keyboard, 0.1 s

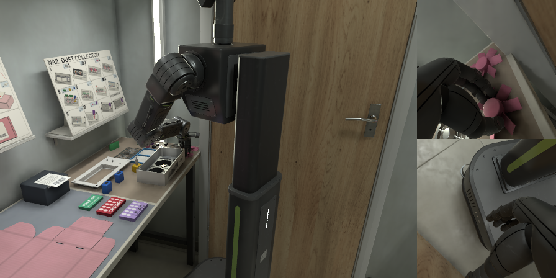R 269 927 1248, 8 82 56, -12 57 -81, 81, tips 13 -10 103, 18 89 104, 3 90 105, -11 90 102, -24 88 86. L -97 623 1415, 0 100 0, -10 0 -99, 26, tips 13 -20 105, 20 -59 105, 5 -59 105, -8 -34 56, -17 -33 50. Base. Camera 1400, 1 36 93, 100 -2 0

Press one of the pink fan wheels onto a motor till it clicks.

L> x19 index 0 1 0
